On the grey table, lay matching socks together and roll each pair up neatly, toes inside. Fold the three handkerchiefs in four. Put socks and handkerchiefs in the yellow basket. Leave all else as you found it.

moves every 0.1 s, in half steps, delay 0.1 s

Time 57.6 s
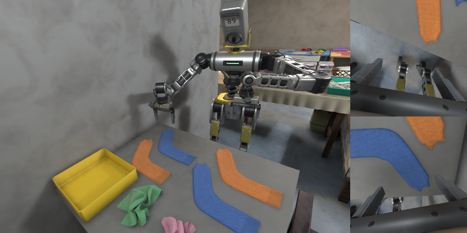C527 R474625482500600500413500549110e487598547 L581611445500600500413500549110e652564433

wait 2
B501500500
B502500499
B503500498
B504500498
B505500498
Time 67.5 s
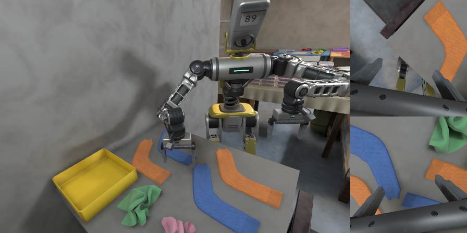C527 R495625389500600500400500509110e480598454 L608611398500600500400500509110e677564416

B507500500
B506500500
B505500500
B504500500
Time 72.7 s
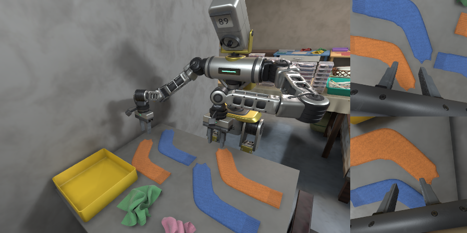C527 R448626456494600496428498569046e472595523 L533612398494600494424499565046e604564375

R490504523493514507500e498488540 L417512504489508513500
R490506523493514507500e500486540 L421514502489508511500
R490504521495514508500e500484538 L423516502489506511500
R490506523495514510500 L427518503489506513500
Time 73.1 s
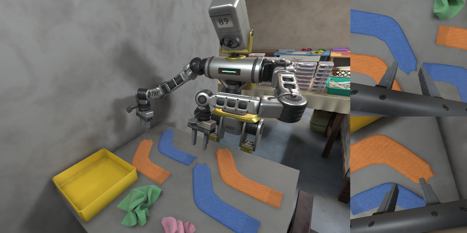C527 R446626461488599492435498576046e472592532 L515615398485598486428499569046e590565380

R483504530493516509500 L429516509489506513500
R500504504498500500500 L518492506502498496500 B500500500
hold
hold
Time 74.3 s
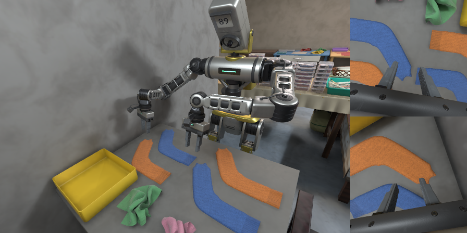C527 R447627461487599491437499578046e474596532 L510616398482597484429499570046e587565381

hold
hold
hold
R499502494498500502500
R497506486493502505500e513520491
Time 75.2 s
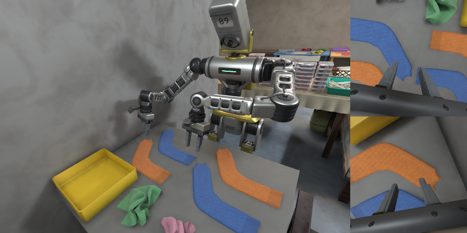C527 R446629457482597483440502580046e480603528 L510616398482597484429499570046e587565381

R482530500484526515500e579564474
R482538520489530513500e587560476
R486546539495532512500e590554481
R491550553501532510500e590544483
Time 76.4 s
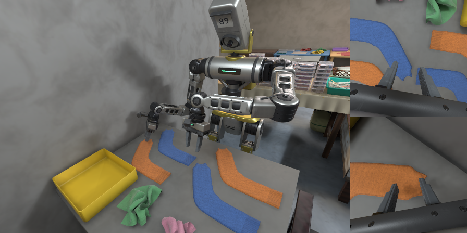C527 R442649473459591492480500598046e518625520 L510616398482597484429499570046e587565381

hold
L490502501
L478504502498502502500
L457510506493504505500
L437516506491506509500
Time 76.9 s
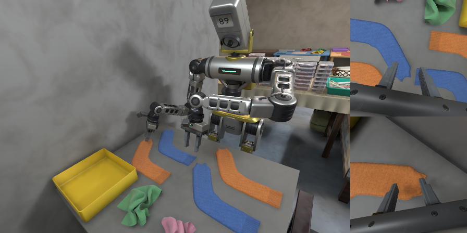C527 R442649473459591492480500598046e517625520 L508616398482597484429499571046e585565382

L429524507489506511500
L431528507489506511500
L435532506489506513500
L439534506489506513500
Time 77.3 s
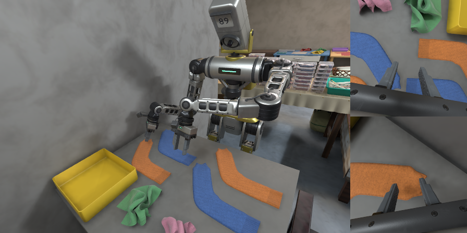C527 R442649473459591492480500598046e517625520 L494621400475594477432499574046e576567389

L445538505489508511500
L449540505491508511500
L455544504491506513500
L460546502489506513500
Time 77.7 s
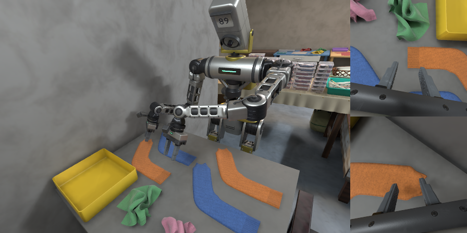C527 R442649473459591492480500598046e517625520 L481629401466590472436500577046e569571396

L464546500491506511500
L468550501493504507500
L474556501493504507500
L478560502495504508500
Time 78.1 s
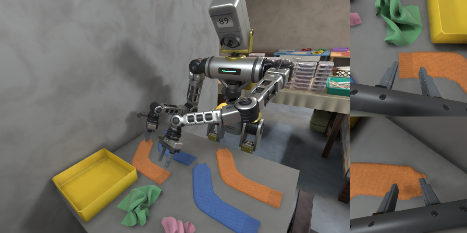C527 R442649473459591492480500598046e517625520 L473639401458585468439500579046e565576402

L486550501497502506500
L492534499
L496516500498500502500
hold
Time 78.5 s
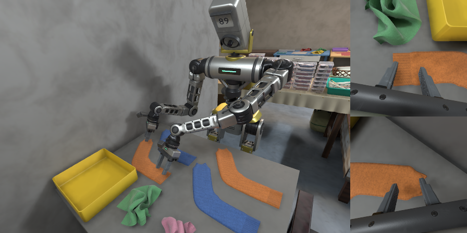C527 R442649473459591492480500598046e517625520 L470650401454582466440500580046e563581409

hold
L500500500
R500508500 L500506500
R500518500 L500514500
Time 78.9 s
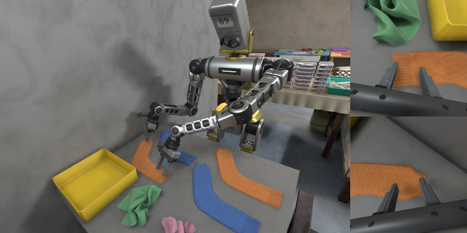C527 R442649473459591492480500598046e517625520 L470651401454582466440500580046e562582409

R500524500 L500518500
R500524500 L500516500
R500518500 L500512500
R502510500 L500508500
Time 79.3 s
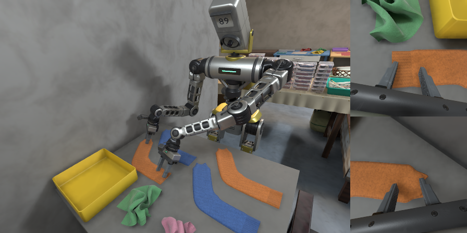C527 R442654473459591492480500598046e519625520 L470654401454582466440500580046e562583411

R502508500 L500506500
R500508500 L500506500
R500508500 L500506500
R500506500 L500508500
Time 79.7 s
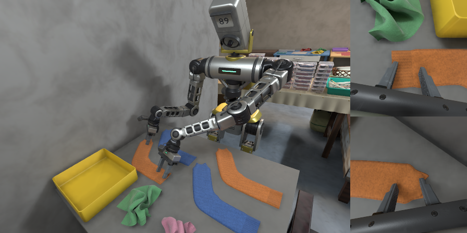C527 R442655473459591491480500598046e519625520 L470655401454582466440500580046e562584412

R500508500
hold
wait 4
R500506496502500500496 L500508502500500498496
R501506490 L495508508
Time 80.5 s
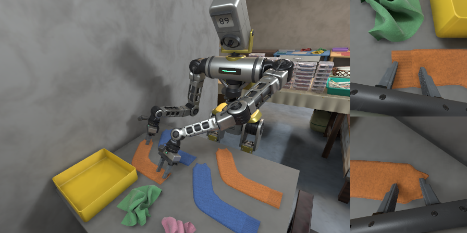C527 R442655473458590491480501598046e519625521 L470655401454582465441500580046e562584412

R503506486500500498496 L493508511502500498496
R503506486500500498496 L491506513
R503506486500500500496 L493506513500500500496
R503506486502500500496 L493508513500500500500
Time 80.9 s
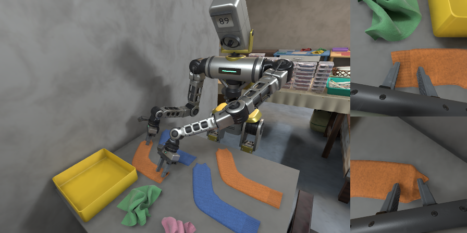C527 R442655471458590491480500598038e519625519 L468655403454582466441500580038e560584415

R503506490500500498496 L495506510502500498496
R501506494500500498496 L497506506502500498500
R500506498500500498496 L500506502500500500496
R500506500502500500496
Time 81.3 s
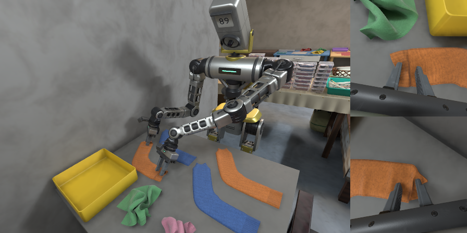C527 R443655469458590491480500598029e519625518 L467655404454582466441500580029e559584417

R500506500502500500496 L502508500502500498496
R500506502500500498496
R500506502500500498496 L502508500500500498496
R500506502502500498496
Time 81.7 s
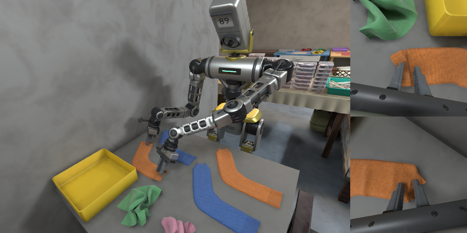C527 R443655469458590491480501598022e519625518 L467655405454582466441500581022e559584417

R500506502502500500496 L502508500500498500496
R498506502502500500496
R500506502502500498496 L502508500502500498496
R500506502500500498496
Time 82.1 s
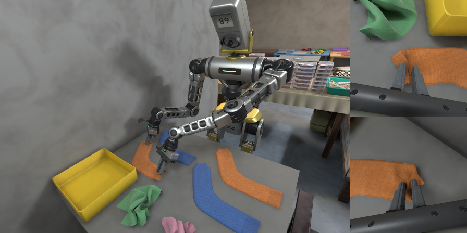C527 R443655469458590491480500598014e519625518 L467655405453581465440500580014e559584417

R500506502500500500497 L502508498500500498497
R500506502502500500497
L502508500502500498497
R498506502500500498497
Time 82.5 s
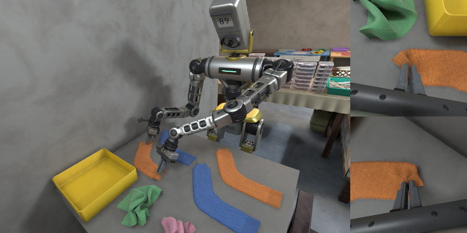C527 R443655469458590491480500598005e519625518 L467655405453582466441501581006e559584417

hold
hold
hold
R502498500 L504500498500498498505
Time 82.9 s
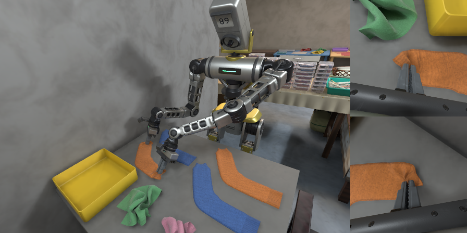C527 R443655469458590491480501598003e519625518 L467655405454582466441500581004e559584417

R506486497502502500505 L509488495
R513466489 L515468487
R520448482502500500500 L522450480
R526446478 L526446478
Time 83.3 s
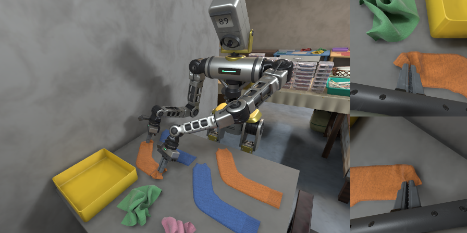C527 R445651468458591492481500598003e519625517 L469650403454582466440501580004e561582412

R531450475 L530450477
R535454475 L535454473
R539456472 L539456470
R541460470 L541458470
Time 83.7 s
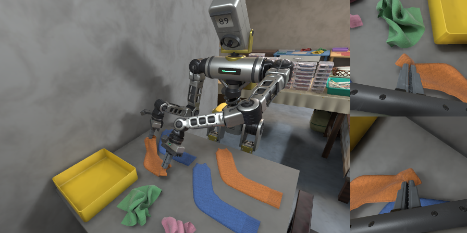C527 R452640462458591492480499598003e519625512 L476640398454582466440500580004e568576399

R543462468 L545462468
R546466466 L548466467
R545472468 L543472468
R528482481 L526484480
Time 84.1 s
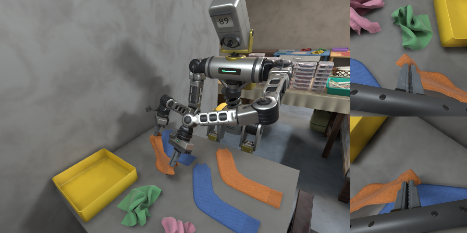C527 R461632455458591492480499598003e521625506 L486632391454582466440500580004e577571389

hold
hold
L500500500
hold
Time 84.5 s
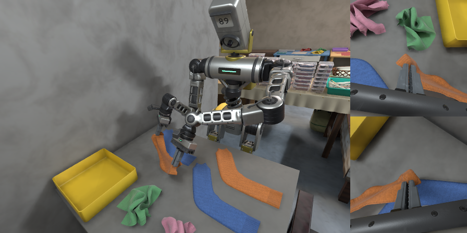C527 R464630454459591492480499598003e522624503 L488630389454582466440500580004e580570386

hold
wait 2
Re483498512
Re457496532
R500500500e438492542
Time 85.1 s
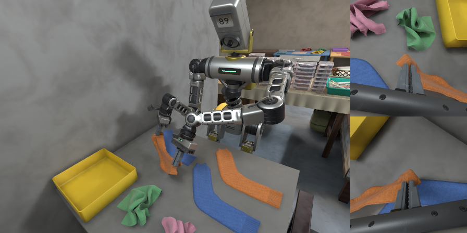C527 R464630454459591492480499598003e520624504 L489630389454582466440500580004e581570386

Re433486544
Re434482542
Re434476540
Re436472536
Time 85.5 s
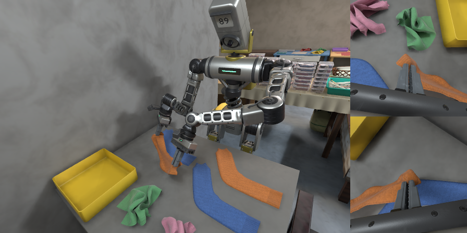C527 R464630454458591492480499598003e507622513 L488630389454582466440500580004e581570386

Re436466534
Re437462530
Re439460526
Re441456524
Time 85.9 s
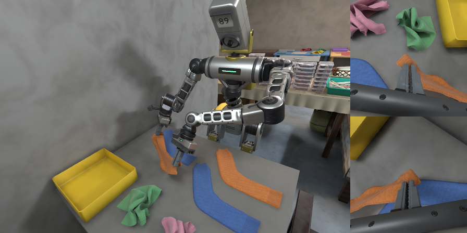C527 R464630454458591492480499598003e493615521 L488630389454582466440500580004e581570386

Re444452521
Re446448517
Re450448513
Re453446509
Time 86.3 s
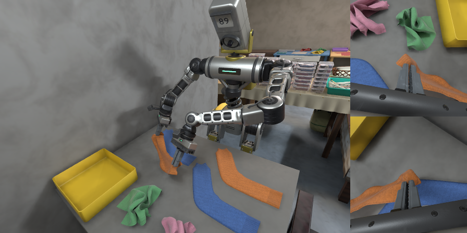C527 R464630454458591492480499598003e481605526 L488630389454582466440500580004e581570386

Re457444508
Re459444504
Re464446500
R500500500500500498500e468448499
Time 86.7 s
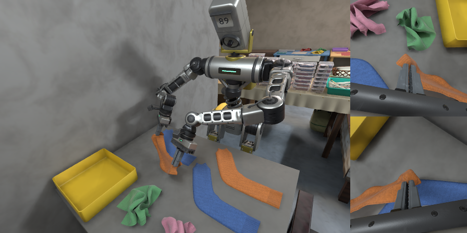C527 R464630454458591492480499598003e471593527 L488630389454582466440500580004e581570386

Re472448497
Re474448495 L500500500
Re478452494
Re481450492
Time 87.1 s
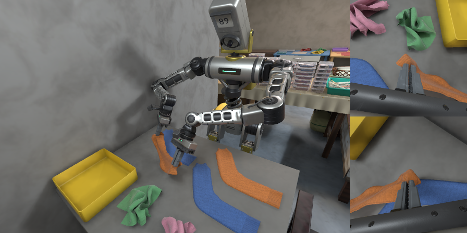C527 R464630454459591492481499598003e465582527 L488630389454582466440500580004e581570386

hold
hold
hold
hold
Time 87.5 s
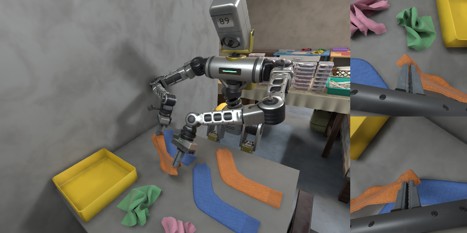C527 R464630453459591492480499598003e464580526 L489631389454582466440500580004e581570386

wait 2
L498496500
R502498496 L502492496
R509492489 L509486489
R523482474 L518478476
R534472461 L530470463
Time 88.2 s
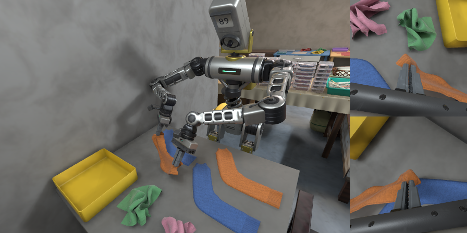C527 R464630453459591492481499598003e464580525 L489630389454582466440500580004e582569385

R540470460 L538468460
R542472464 L542470464
R546472466e502498444 L544472466
R548472467500500498500e498482440 L547472468
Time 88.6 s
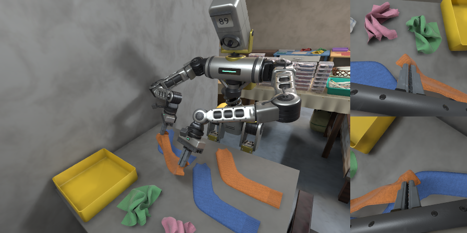C527 R472624446459591492480499598003e465583514 L496623381454582466440500580004e591565380

R550476467500500496500e496470439 L549474469
R551480469501500494500e496464443 L551480471
R553484473e499466446 L553486473
R555490475500500496500e503468446 L555490475502500496500
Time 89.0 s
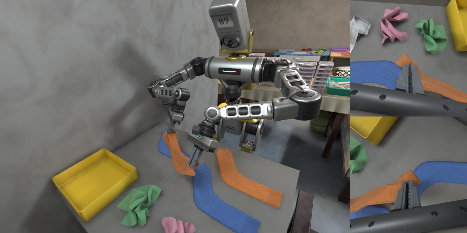C527 R482619438461592492480500598003e464578501 L506618374454582466440500580004e602561375

R558494480500500496500e507466444 L556494477505500494500
R560494482500500496500e509464447 L560494482505500494500
R562494486500500496500e513464447 L562496486502500496500
R564494486503500494500e515460445 L562496486503500494500
